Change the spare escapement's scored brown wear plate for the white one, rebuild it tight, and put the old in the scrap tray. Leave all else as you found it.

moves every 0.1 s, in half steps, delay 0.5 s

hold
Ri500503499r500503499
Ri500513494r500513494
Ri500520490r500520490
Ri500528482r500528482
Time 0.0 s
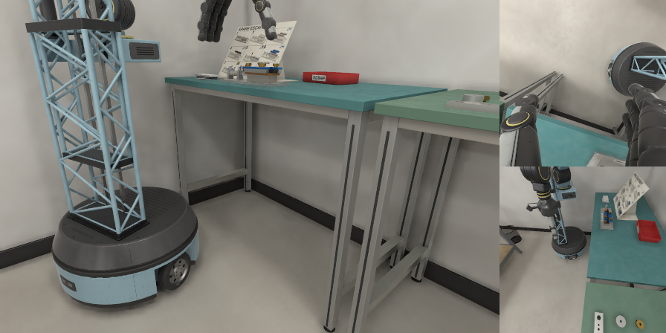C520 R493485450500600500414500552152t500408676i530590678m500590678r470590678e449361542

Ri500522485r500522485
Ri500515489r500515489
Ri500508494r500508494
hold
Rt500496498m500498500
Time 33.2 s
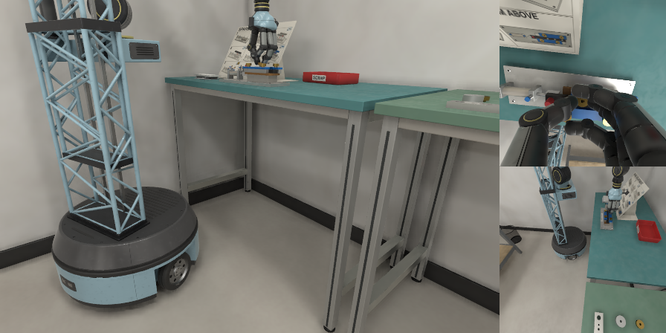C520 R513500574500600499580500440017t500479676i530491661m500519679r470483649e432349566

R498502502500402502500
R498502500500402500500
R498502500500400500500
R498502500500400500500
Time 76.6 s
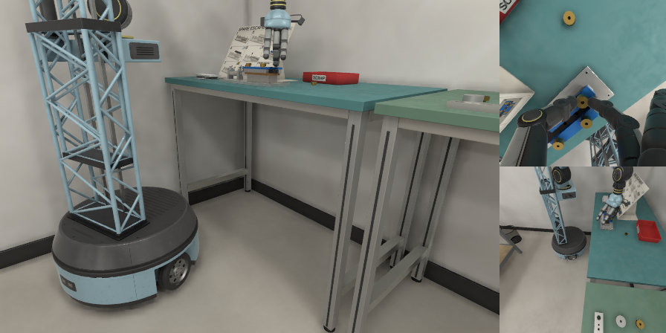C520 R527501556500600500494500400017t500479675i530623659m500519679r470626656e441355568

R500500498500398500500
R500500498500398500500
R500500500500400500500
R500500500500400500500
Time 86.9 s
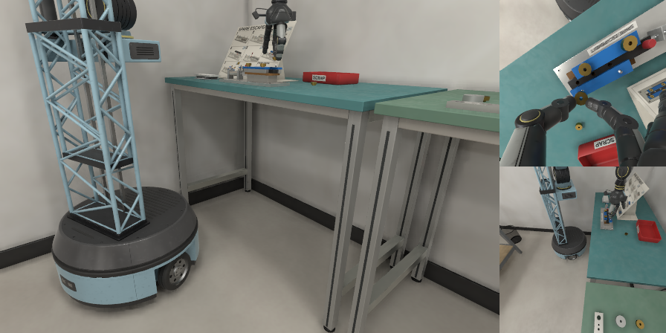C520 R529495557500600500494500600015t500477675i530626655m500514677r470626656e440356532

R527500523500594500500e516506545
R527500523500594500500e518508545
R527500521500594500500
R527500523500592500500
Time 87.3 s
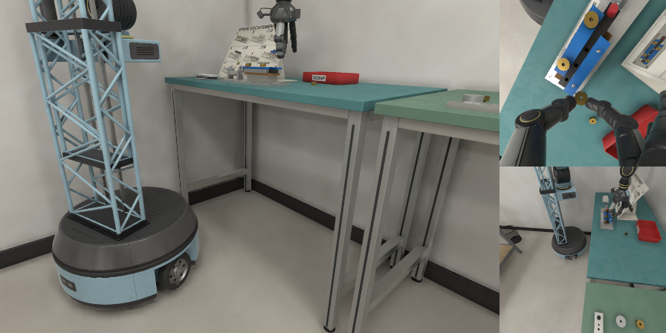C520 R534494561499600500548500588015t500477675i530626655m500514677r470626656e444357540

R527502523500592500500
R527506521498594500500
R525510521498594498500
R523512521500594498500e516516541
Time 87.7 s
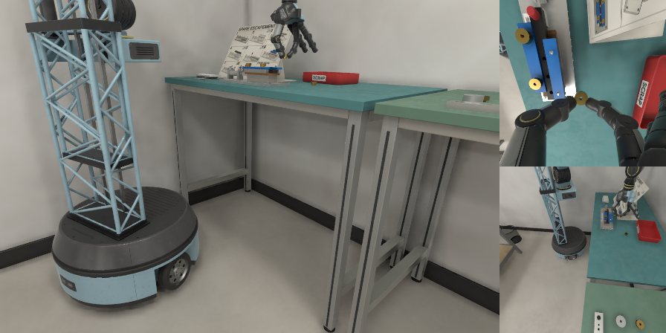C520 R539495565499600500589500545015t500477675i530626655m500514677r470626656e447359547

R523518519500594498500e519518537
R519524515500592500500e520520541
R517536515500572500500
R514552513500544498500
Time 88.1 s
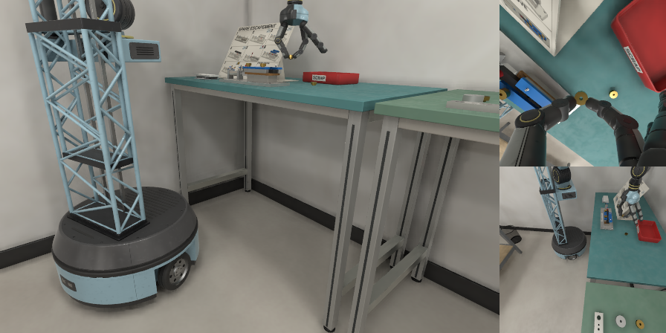C520 R545495570499600500595501470015t500477675i530626655m500514677r470626656e451362560

R510570508500518498500
R504580504
R500570500500500500500
R500550500
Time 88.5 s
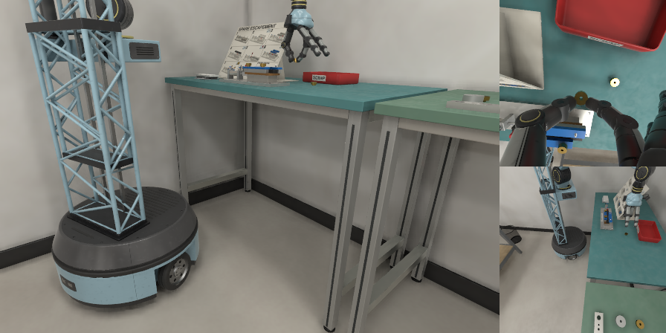C520 R550499574499600500556500417015t500477675i530626655m500514677r470626656e456366568

R500526500500500498500
R498512500
R498504500
hold
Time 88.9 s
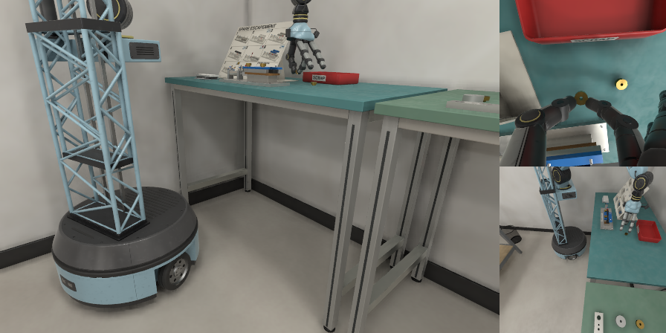C520 R552512576500600500545500411014t500477675i530626655m500514677r470626656e461372571

hold
hold
Rt500500501m500492497
Rt500500501m500498499
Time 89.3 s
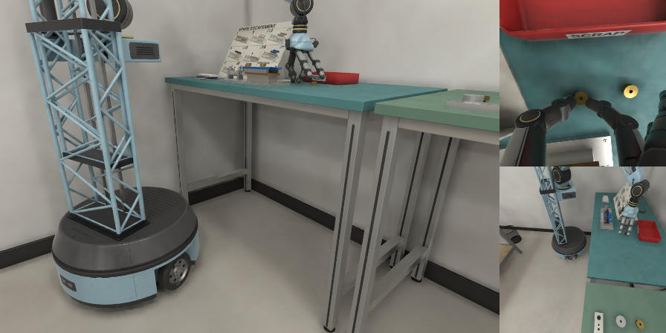C520 R552520575500600500545500411014t500477675i530626655m500514677r470626656e464375571

Rt500500499m500501500
Rt500501499
Rt500500499m500501500
Rt500499500m500501500
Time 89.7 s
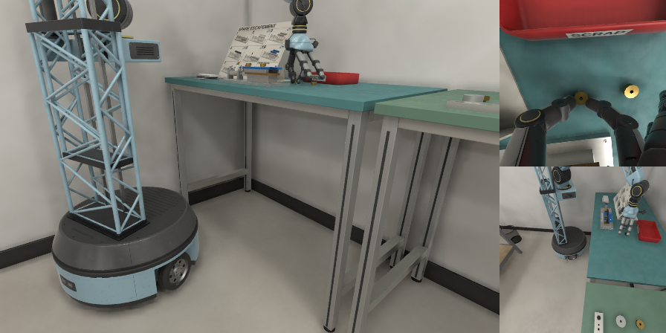C520 R552520576500600500545500411014t500477675i530626655m500514677r470626656e464375571

Rt500496500m500503500
Rt500493500i500499501m500510500
Rt500494500m500509501r500499501
Rt500497500m500508501
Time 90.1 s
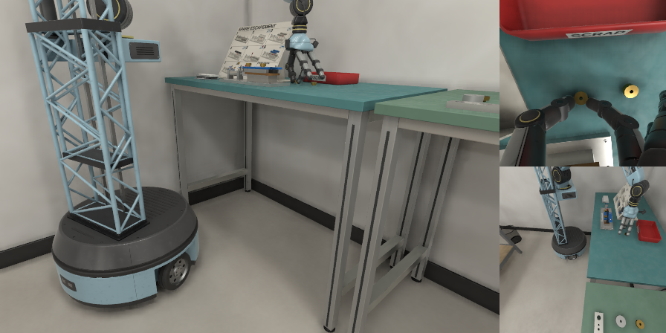C520 R552520576500600500545500411017t500475675i530626655m500516677r470626656e464375571

Ri500499501
Rt500502500
hold
hold
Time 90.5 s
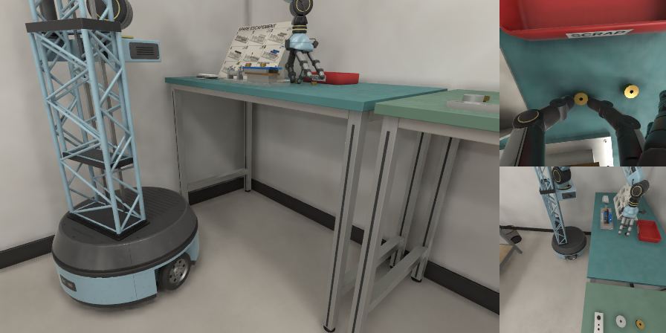C520 R552520576500600500545500411027t500471675i530626655m500521677r470626656e464375571

hold
R500498500
R500494500
R500482500
R500468500
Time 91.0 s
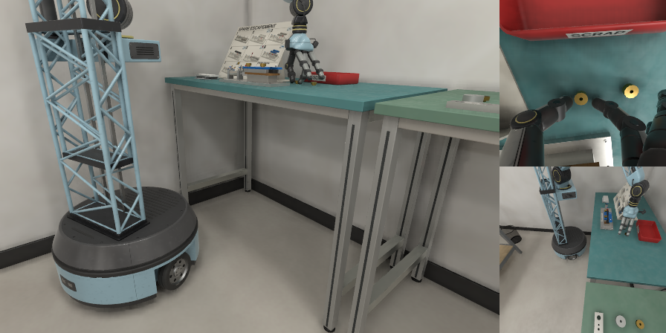C520 R552520576500600500545500411033t500471675i530625656m500527678r470625656e464375571

R500442500
R496420498500502502500
R490400494500508500500e452454490
R476396487500520500500e444448492
R451416474500552502500e436446502
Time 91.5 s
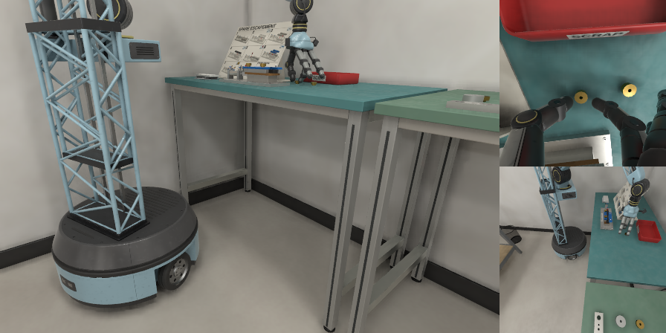C520 R552517576500600500545500411033t500471675i530625657m500527678r470625657e463375571

R429446463500586502500e434448511
R414478457500602502500
R408492450500604502500
R406500448500604502500
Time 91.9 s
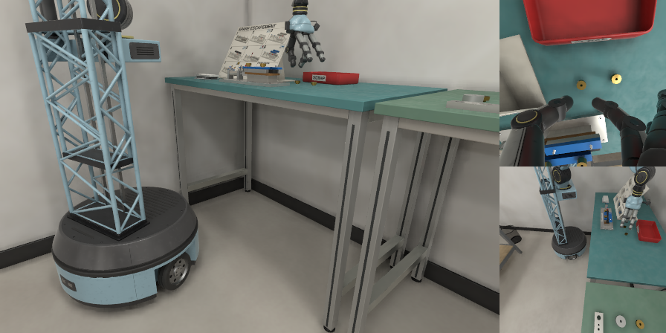C520 R551500575501600500541500409033t500471675i530625657m500527678r470625657e456367570

R410502450500602502500
R416508455500590502500
R429516463498572502500
R459522478498540502500
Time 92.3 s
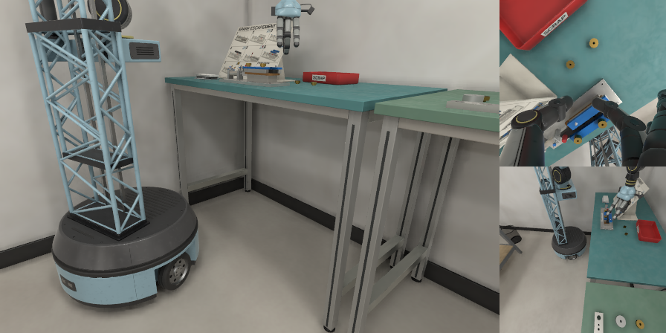C520 R535490567500600500482501402033t500471675i530625657m500527678r470625657e442356571

R484526493
R500522498e514508497
R500516498
R500508500500500500500
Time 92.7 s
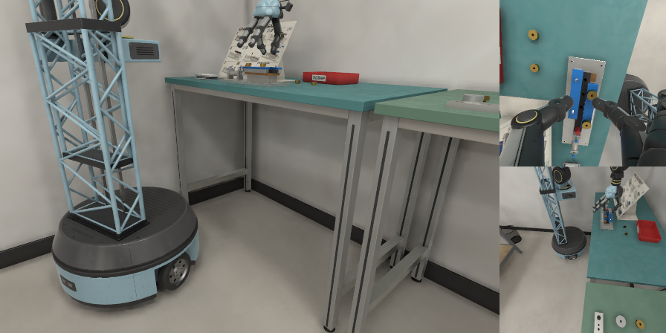C520 R516492556501600501420501440033t500471675i530625657m500527678r470625657e429348574

R500506502
hold
hold
R500500500t500499500
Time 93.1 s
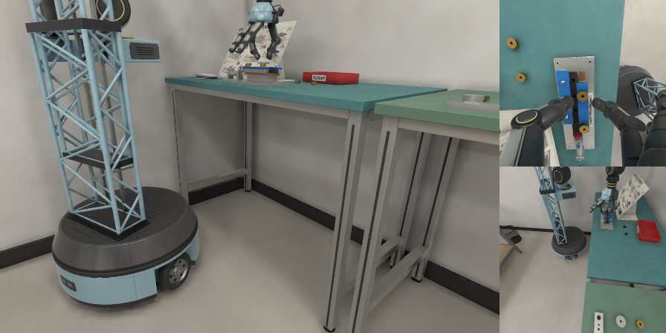C520 R514496555500600500417500445033t500471675i530625657m500527678r470625657e430349574

R500508500t500500501m500499500
R500518500t500505499i500497503m500491498r500497503
R500524500t500501500i500500501m500499500r500499500
R500522500t500504499i500499501m500495499r500499501
R500514500t500500501i500501499m500503501r500501499
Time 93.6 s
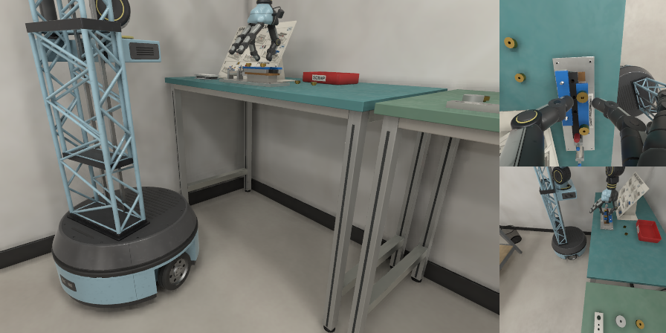C520 R514497555500600500417500445033t500471675i530625657m500527678r470625657e431350574

Rr500504496
Ri500503497r500503497
Rt500499500
Rt500506500i500504496m500492500r500504496
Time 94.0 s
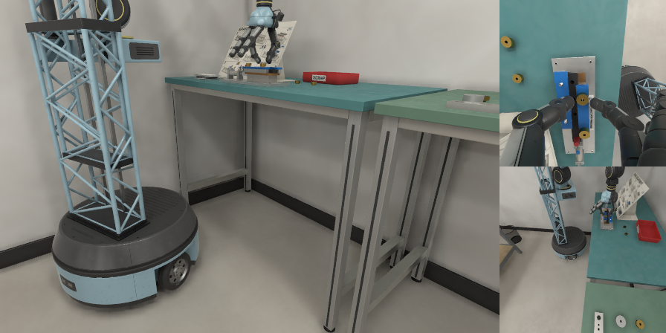C520 R514500555500600500417500445026t500473675i530624658m500522677r470624658e433351574

hold
hold
Rt500504500m500492500
R500500500t500507499m500489498
Rt500509498m500485497
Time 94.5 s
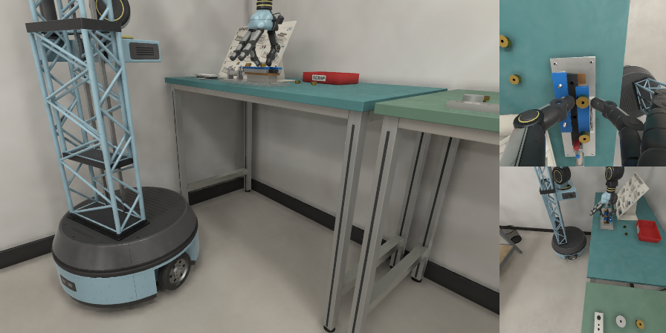C520 R514502555500600500417500445029t500473676i530622659m500525678r470622659e434352575

Rt500511497m500482495
Rt500513496m500480493
Rt500514494
Rt500515493m500481492
hold
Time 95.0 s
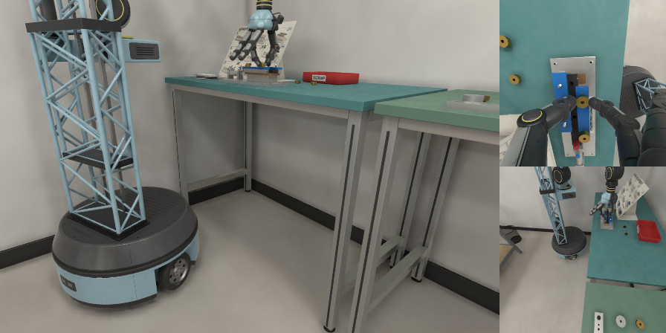C520 R514502555500600500417500445020t500477677i530622659m500520680r470623659e434351575

hold
hold
R500500500500460500500
R500500500500418500500
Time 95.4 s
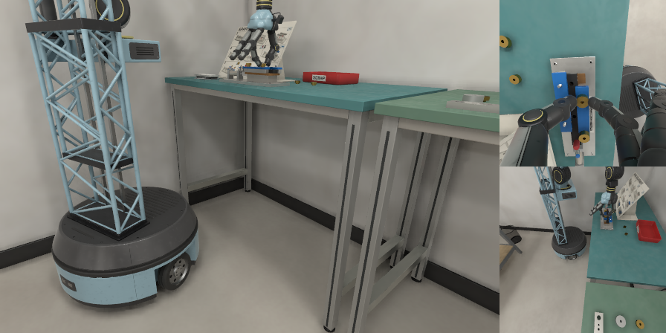C520 R514501555500600500417500445019t500478677i530622659m500519680r470623659e434351575

R500500500500400500500
R500500500500400500500
R498502500500400500500
R498502500500400500500e500496458
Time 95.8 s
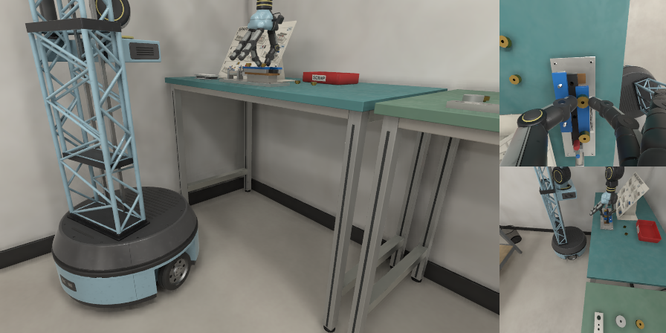C520 R514502555500600500417500445018t500479676i530622659m500520680r470623659e434352575

R498500500500400500500
R500500498500400500500
R500502498500400500500
R500500498500400500500
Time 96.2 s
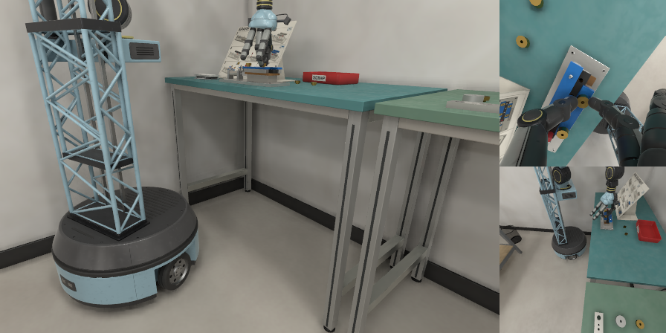C520 R514501556500600500475500403017t500479675i530622659m500520680r470623659e434350567

R500500498500400500500
R500502498500400500500t500500501m500494497
R500502498500402500500t500499502m500492495e502502460
R500500498500402500500t500500503m500491495
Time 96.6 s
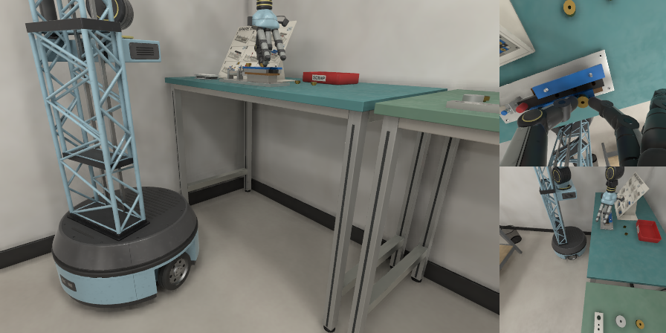C520 R514501556500600500538500408017t500480675i530622659m500520680r470623659e433350561

R500500498500400500500t500502502m500488494
R498502500500400500500t500505500m500486495
R498502500500400500500t500508498m500485496
R498502500500400500500
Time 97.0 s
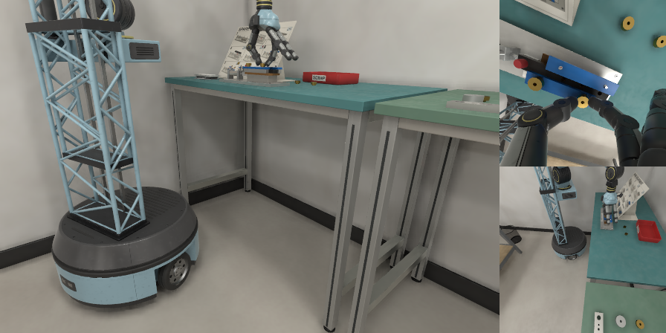C520 R514501556500600500594500465019t500478676i530622659m500520679r470623659e433350552

R498504500500400500500e504508456
R498504498500400500500t500504496m500499501
R498504498500402502500t500506493
R498504498500402502500t500507492m500498500
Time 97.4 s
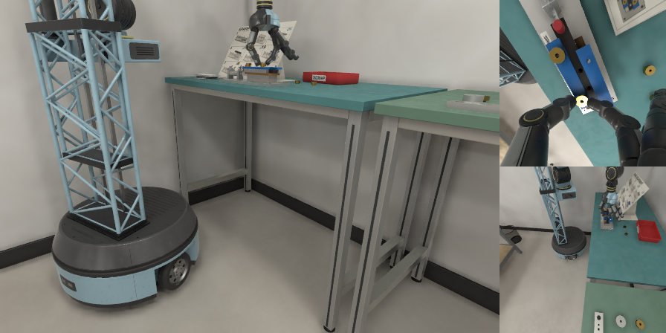C520 R514501556500600500593500536018t500477678i530622659m500517677r470623659e433350545

R500504500500400500500t500509491m500495499
R500504498500400500500t500508495m500492498
R498504498500402500500t500504500m500490496e504514452
R498504498500430500500
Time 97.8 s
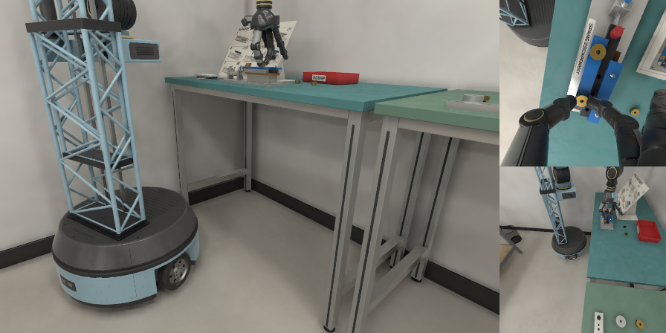C520 R514501556501600500545500589018t500477677i530622659m500519679r470623659e433351536

R498504498500468500500t500492509m500497499
Rt500492508m500495498
Rt500491508m500493497
Rt500489507m500493497
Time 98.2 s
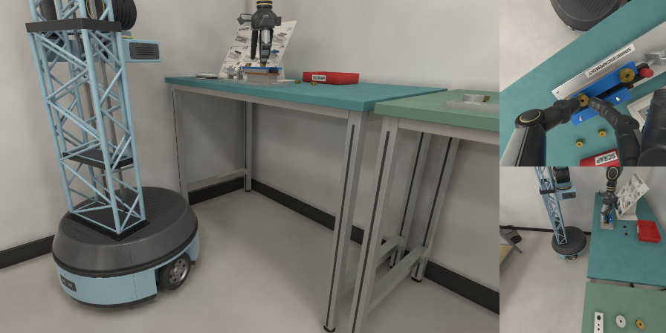C520 R514501556500600500475500597011t500485669i530622659m500519679r470623659e434354528

Rt500495503i500502498m500499500r500502498
Rt500499499i500501500m500504502r500501500
Rt500499498
Rt500498499i500501499m500505502
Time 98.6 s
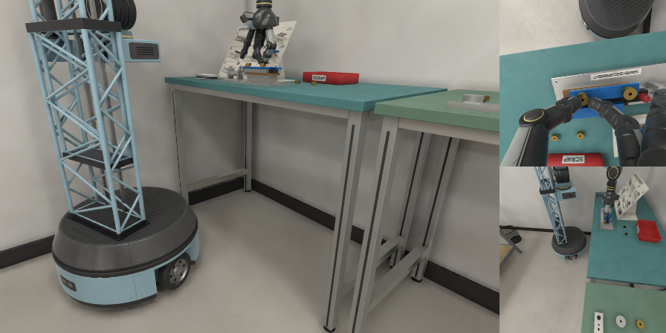C520 R514500556501600500452500588008t500486674i530622659m500517678r470623659e433354526

R498510498500512502500t500497499i500500501r500500501
R498508498500526500500t500496500i500501500m500507502r500498502
R500506498500552500500t500492501m500513503r500500501
R500504500500578500500t500491502i500501499m500515503r500501499
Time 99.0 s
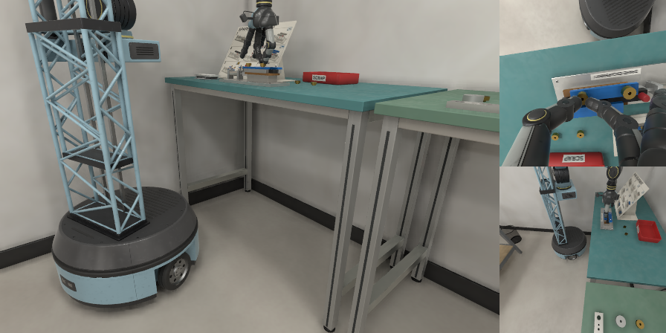C520 R514500556501600500453501588005t500487674i530622660m500515677r470622659e433354526

R500502500500596502500t500491502i500502498m500514502r500504497
R498498500500600502500m500503500e499490538
R498498500500600500500t500496501m500497499
R500498500500598500500t500497501i500501499
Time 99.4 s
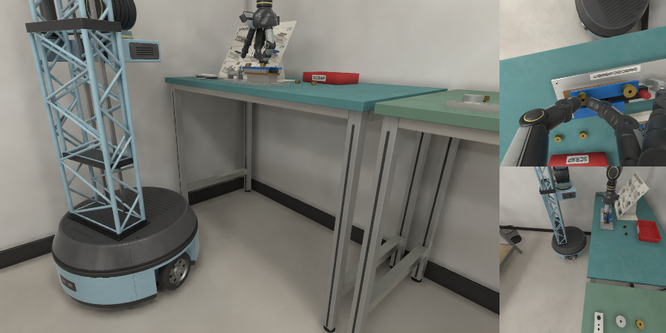C520 R514500556500600500460500592008t500484673i530623659m500515676r470623659e433353527

R500498502500598500500r500501499
R500500500500598500500
R500502500500598500500r500502498e501496532
R500500500500598502500
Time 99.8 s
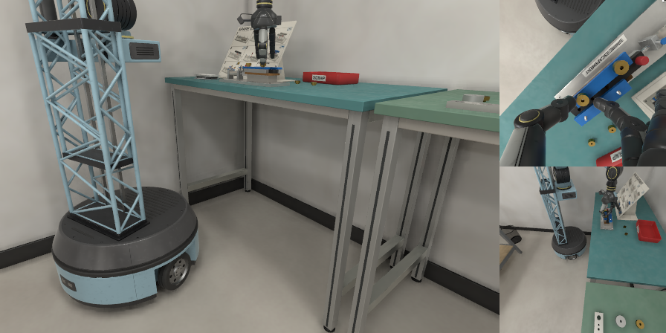C520 R514500555500600500521500598032t500475675i530624658m500530679r470624657e433352534

R500500500500598502500
R500500500500598500500
R498500500500598500500
R498498500500598500500e499498530
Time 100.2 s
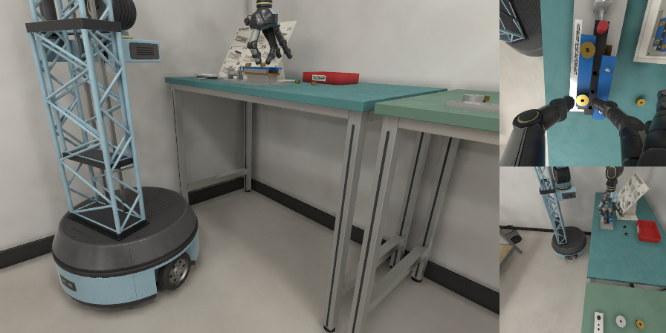C520 R514500555500600500581500559030t500473676i530625657m500526678r470623659e433350543

R500500500500598500500
R500500500498598500500
R500500502498598500500
R500500502500598500500
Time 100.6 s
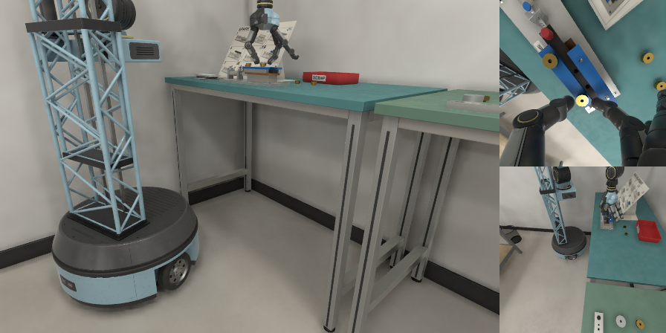C520 R514500555500600500598500482030t500473676i530625657m500526678r470623659e433349552

R500502500500598500500e501502526
R500504498500598500500
R500506500500598500500
R500508502500590500500
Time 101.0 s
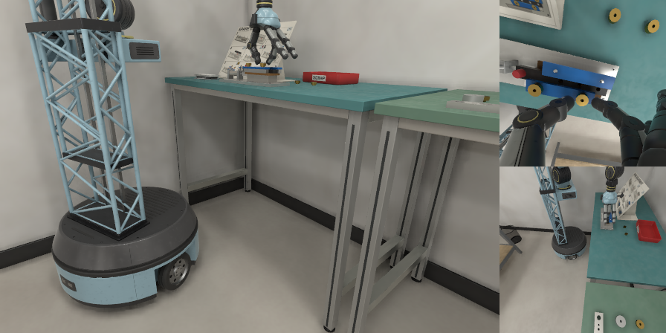C520 R514500555500600500562500422030t500473676i530625657m500526678r470623659e433349559

R500506500500554500500
R500502498500518500500
hold
hold
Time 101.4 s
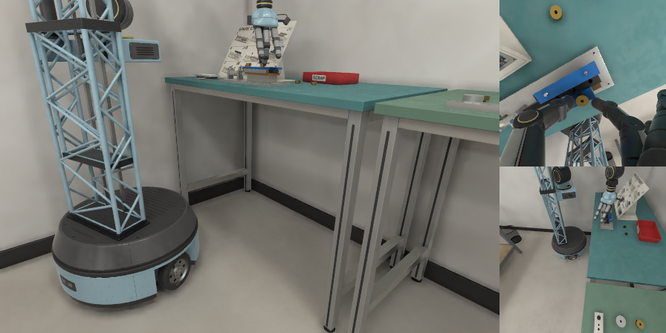C520 R514501555500600500495500400030t500473676i530625657m500526678r470623659e433350565

Rt500506500i500502499m500491500r500504496
hold
hold
Rt500504500m500494499
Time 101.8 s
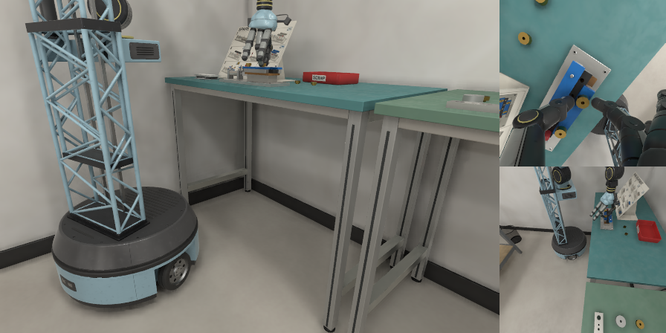C520 R514502555500600501463501407030t500473676i530625657m500526678r470623659e434350568

Rt500506500m500491498
Rt500509500m500488497
Rt500511499m500485496
Rt500512497m500482494
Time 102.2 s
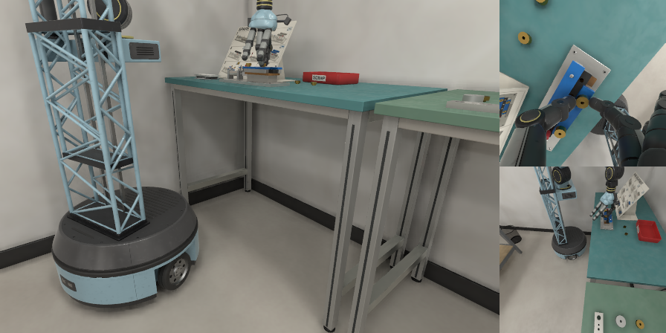C520 R514501555500600500463500407021t500477676i530625656m500520679r470623658e434350567

Rt500513495m500480492
Rt500513493
hold
hold
R500500500498460500500
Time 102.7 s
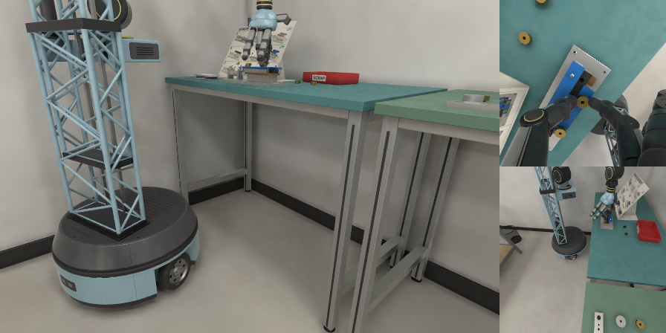C520 R514501555500600501463501407019t500478678i530625657m500520680r470623658e434350567

R500500500498420500500
R500500500500400500500
R498500500500400500500e500496458
R498500500500400500500
R500500500500400500500
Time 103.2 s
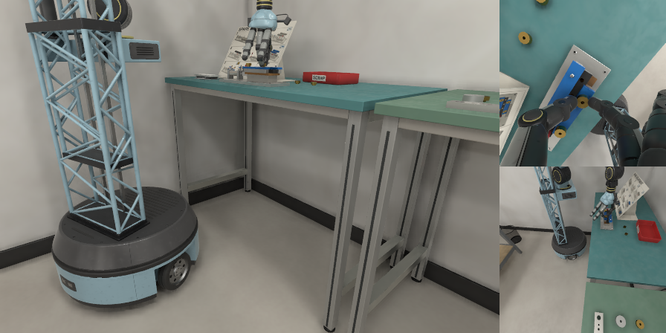C520 R514501555500600500465500406018t500478676i530625657m500519679r470623658e434350567

R500500500500400500500
R500500500502400500500
R498500498502400500500
R500500498500400500500
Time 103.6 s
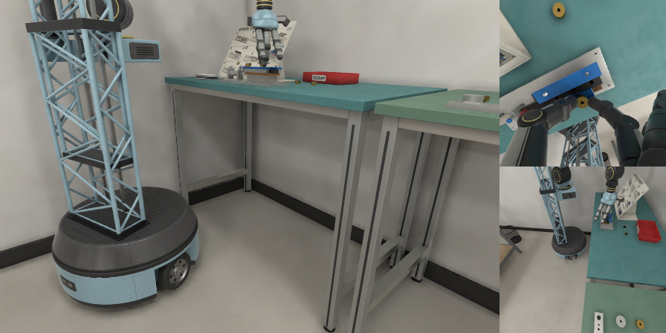C520 R514501555500600500526500404018t500478676i530625657m500519679r470623658e433350561

R500500500500400500500
R500500500500400500500e502504460
R500500498500400500500
R500500498500400500500
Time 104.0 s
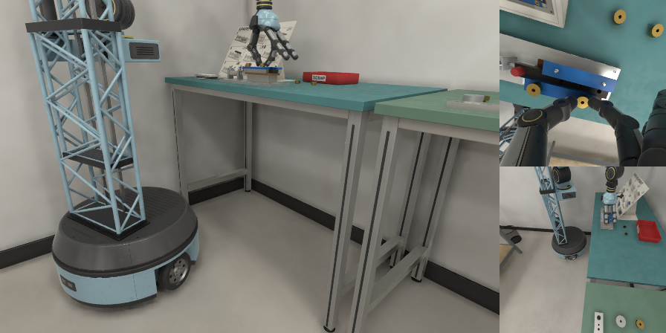C520 R514501556500600500589500454018t500479676i530625657m500519679r470623658e433350552

R500500500500400500500
R500500500500400500500
R500500500500400500500e502508458
R502500500500400500500
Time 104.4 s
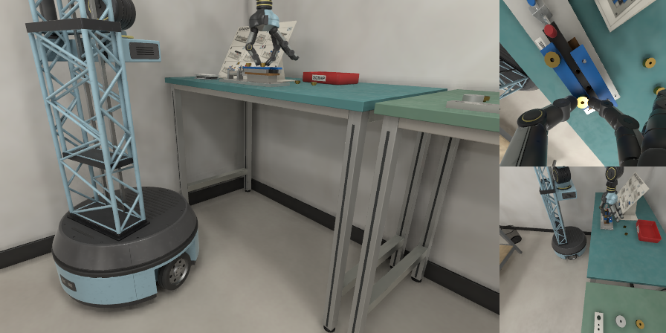C520 R514501556500600500599500516018t500479676i530625657m500519679r470623658e434350547

R502500500500400500500
R502500500500400500500
R502500500500400500500
R502500500500400498500e502514450
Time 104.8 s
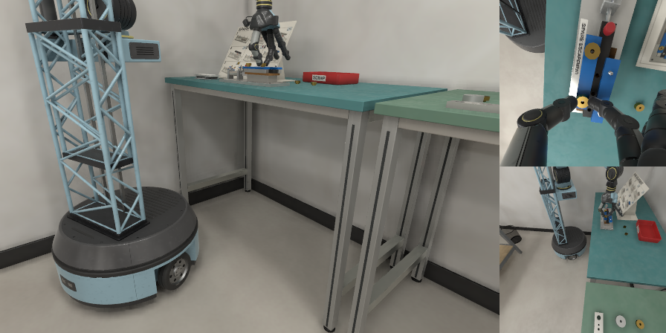C520 R514501556500600500563500578018t500479676i530625657m500519679r470623658e434351540

R502500502500400498500
R502500502500400500500
R502500502500402500500
R502500502500430500500
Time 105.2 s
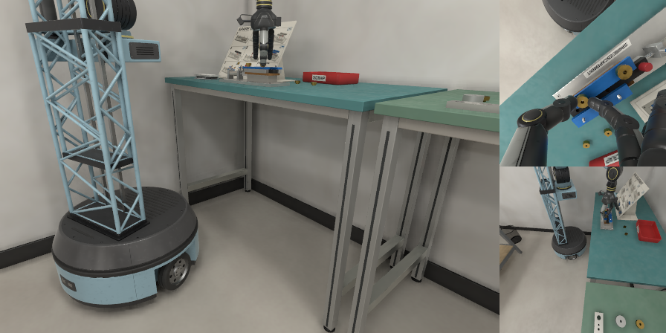C520 R514501556500600500494500600017t500479676i530625657m500519679r470623658e434353531

R502500502502468500500
hold
hold
Rt500500501m500497499
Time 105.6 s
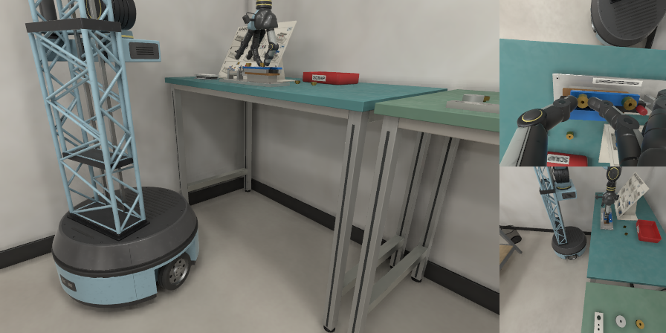C520 R514501555500600499429500571017t500479676i530625657m500519679r470623658e434356521

Rt500500501i500501499m500499499r500502499
Rt500500499i500501500m500499500r500501500
R500500502500504500500t500500499m500499500
R500498502500514500500m500499500
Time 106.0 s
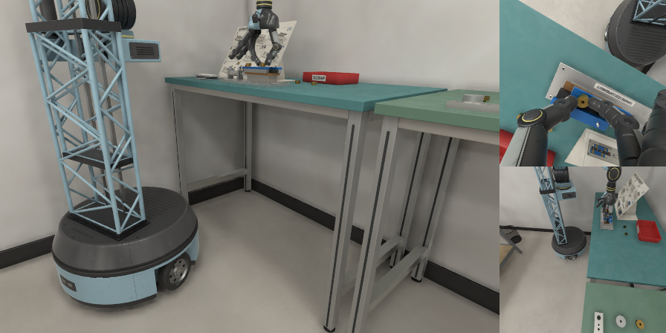C520 R514501555500600500410500544017t500479675i530625657m500519679r470623658e435358516

R500496502500530500500t500499500m500500499
R500496502500560500500t500498500i500500501m500501499r500501499
R498494500500586500500t500494500m500506499e492484540
R498496500500598500500m500505499r500503498
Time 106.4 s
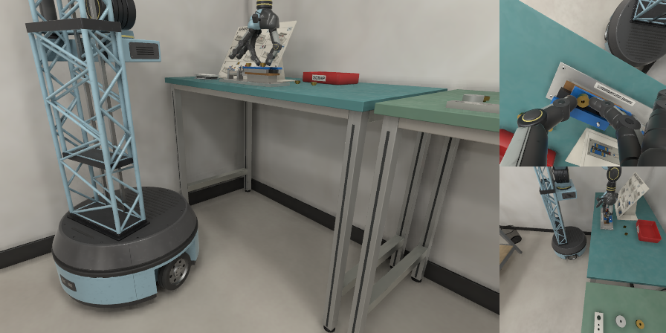C520 R514501556500600500411500545021t500478676i530625657m500522680r470624658e435358517

R500498498500600502500t500496500r500503497
R500500500500600502500t500499500m500501499
R500500500500600500500r500502498
R498498500500600500500i500501499m500499500
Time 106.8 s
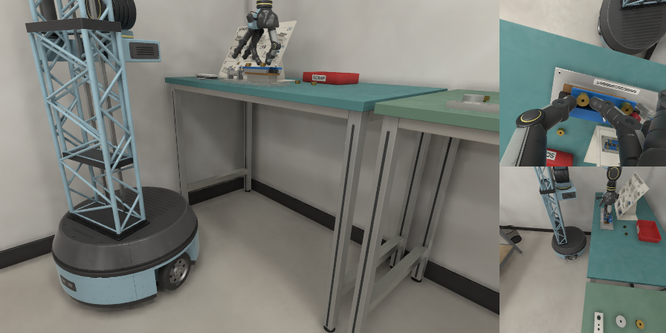C520 R514500556500600500435500576024t500476676i530626656m500523679r470621660e434355522

R500498500500600500500e499492536
R500500500500598500500
R500500500500598500500
R498500500500600500500
